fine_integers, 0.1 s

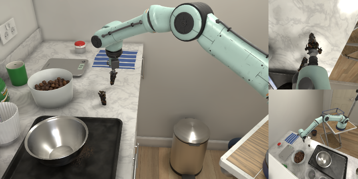R 324 -809 79, 1 -8 -100, -91 42 -5, 0. Camera 890 -22 647, -55 -62 -56, -75 66 0
32351,-80943,7864,16704,-26215,1152,0

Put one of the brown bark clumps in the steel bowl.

34575,-79307,11257,16691,-25451,3163,0
